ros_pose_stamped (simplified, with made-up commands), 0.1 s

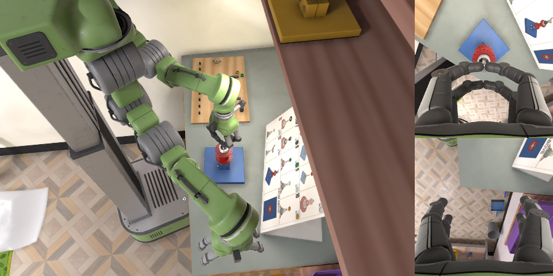R 192 -622 263, 0 0 -100, 98 -18 0, 126, tips 18 -74 147, 18 74 147, -18 74 147, -18 -74 147. L 324 -280 200, 0 0 -100, 33 -94 0, 1, tips 19 9 131, 18 -8 131, -18 -7 130, -18 6 130. Base. Camera 110 -768 1062, 16 51 -85, 92 -38 -5
right_pose: {position: {x: 0.1916, y: -0.6221, z: 0.2626}, orientation: {x: -0.770, y: -0.639, z: 0.001, w: 0.002}}
right_gripper: {position: 0.1261}
right_thumb: {thumb_x: 0.0184, thumb_y: -0.0738, thumb_z: 0.1467}
right_index: {index_x: 0.0184, index_y: 0.0737, index_z: 0.1467}
right_middle: {middle_x: -0.0184, middle_y: 0.0737, middle_z: 0.1467}
right_ring: {ring_x: -0.0184, ring_y: -0.0737, ring_z: 0.1467}
left_pose: {position: {x: 0.3239, y: -0.2796, z: 0.2000}, orientation: {x: -0.986, y: -0.166, z: 0.000, w: 0.000}}
left_gripper: {position: 0.0006}
left_thumb: {thumb_x: 0.0186, thumb_y: 0.0085, thumb_z: 0.1306}
left_index: {index_x: 0.0184, index_y: -0.0081, index_z: 0.1307}
left_middle: {middle_x: -0.0184, middle_y: -0.0071, middle_z: 0.1299}
left_ring: {ring_x: -0.0184, ring_y: 0.0058, ring_z: 0.1302}
base: {forward: 0.0000, left: 0.0000, turn_left: 0.000}

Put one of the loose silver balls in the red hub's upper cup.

right_pose: {position: {x: 0.1916, y: -0.6223, z: 0.2625}, orientation: {x: -0.770, y: -0.639, z: 0.000, w: 0.002}}
left_pose: {position: {x: 0.3236, y: -0.2804, z: 0.1847}, orientation: {x: -0.986, y: -0.166, z: 0.000, w: 0.000}}
left_gripper: {position: 0.0001}
left_thumb: {thumb_x: 0.0186, thumb_y: 0.0057, thumb_z: 0.1289}
left_index: {index_x: 0.0184, index_y: -0.0042, index_z: 0.1286}
left_middle: {middle_x: -0.0184, middle_y: -0.0055, middle_z: 0.1287}
left_ring: {ring_x: -0.0184, ring_y: 0.0034, ring_z: 0.1291}
base: {forward: 0.0001, left: 0.0000, turn_left: 0.000}
